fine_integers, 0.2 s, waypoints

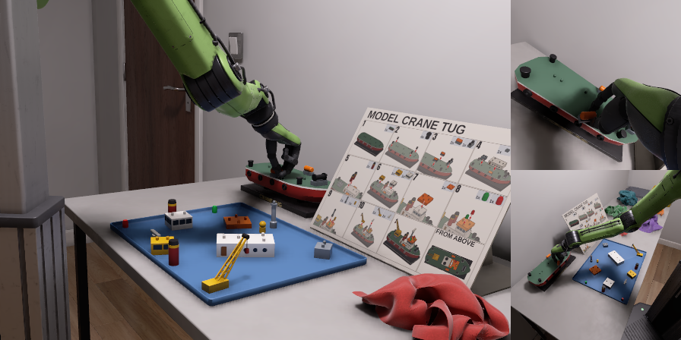R 492 -476 85, 3 -1 -100, 58 -82 2, 0, tips 14 42 123, 25 61 126, 4 42 120, -10 43 56. Base. Camera -889 -443 397, 98 2 -22, 3 -100 2
49203,-47591,8477,29786,9431,368,0,1365,4222,12312,2520,6132,12624,413,4163,12032,-990,4277,5613,0,0,0

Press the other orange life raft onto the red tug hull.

48862,-47856,6477,30012,9333,-6,0,1772,6604,11174,2075,4303,11962,542,3913,11852,-990,4282,5689,1,0,-9
